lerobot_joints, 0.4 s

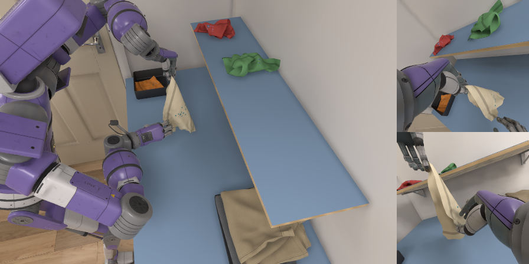R joints 76 28 -105 125 -34 -79 149, 411 90 937, 44 75 -50, 90 -33 30, 23, tips 15 28 124, 21 66 125, 4 66 126, -13 66 122. L joints 133 41 -95 120 73 -107 115, 473 155 1111, 0 0 -100, -74 -67 0, 0, tips 15 -41 126, 23 -51 126, 4 -49 126, -13 -47 122. Torso joints 453. Base. Camera 416 -625 1700, 13 64 -76, 97 -23 -3
{"right_j1.pos": 75.6, "right_j2.pos": 27.5, "right_j3.pos": -104.8, "right_j4.pos": 124.8, "right_j5.pos": -33.9, "right_j6.pos": -79.0, "right_j7.pos": 148.7, "right_grip.pos": 24, "right_thumb_x.pos": 15.1, "right_thumb_y.pos": 27.9, "right_thumb_z.pos": 124.2, "right_index_x.pos": 21.4, "right_index_y.pos": 66.0, "right_index_z.pos": 125.4, "right_middle_x.pos": 3.8, "right_middle_y.pos": 65.7, "right_middle_z.pos": 125.6, "right_ring_x.pos": -12.6, "right_ring_y.pos": 66.4, "right_ring_z.pos": 121.8, "left_j1.pos": 132.6, "left_j2.pos": 40.5, "left_j3.pos": -94.9, "left_j4.pos": 119.6, "left_j5.pos": 73.4, "left_j6.pos": -107.3, "left_j7.pos": 115.3, "left_grip.pos": 0, "left_thumb_x.pos": 15.0, "left_thumb_y.pos": -41.4, "left_thumb_z.pos": 125.7, "left_index_x.pos": 23.1, "left_index_y.pos": -50.9, "left_index_z.pos": 125.9, "left_middle_x.pos": 4.0, "left_middle_y.pos": -49.5, "left_middle_z.pos": 126.2, "left_ring_x.pos": -12.9, "left_ring_y.pos": -46.9, "left_ring_z.pos": 122.0, "t1.pos": 453.1, "forward.pos": 0.0, "left.pos": 0.0, "turn_left.pos": 0.0}

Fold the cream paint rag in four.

{"right_j1.pos": 74.8, "right_j2.pos": 23.4, "right_j3.pos": -104.1, "right_j4.pos": 117.8, "right_j5.pos": -33.7, "right_j6.pos": -76.6, "right_j7.pos": 150.3, "right_grip.pos": 24, "right_thumb_x.pos": 15.2, "right_thumb_y.pos": 27.7, "right_thumb_z.pos": 124.6, "right_index_x.pos": 20.8, "right_index_y.pos": 66.8, "right_index_z.pos": 125.9, "right_middle_x.pos": 3.8, "right_middle_y.pos": 65.7, "right_middle_z.pos": 125.6, "right_ring_x.pos": -12.6, "right_ring_y.pos": 66.5, "right_ring_z.pos": 121.8, "left_j1.pos": 132.6, "left_j2.pos": 40.5, "left_j3.pos": -94.9, "left_j4.pos": 119.6, "left_j5.pos": 73.4, "left_j6.pos": -107.3, "left_j7.pos": 115.3, "left_grip.pos": 0, "left_thumb_x.pos": 16.5, "left_thumb_y.pos": -61.7, "left_thumb_z.pos": 118.3, "left_index_x.pos": 20.4, "left_index_y.pos": -39.6, "left_index_z.pos": 121.3, "left_middle_x.pos": 4.4, "left_middle_y.pos": -43.5, "left_middle_z.pos": 123.2, "left_ring_x.pos": -12.9, "left_ring_y.pos": -47.3, "left_ring_z.pos": 122.0, "t1.pos": 453.0, "forward.pos": -0.1, "left.pos": -0.2, "turn_left.pos": 0.0}
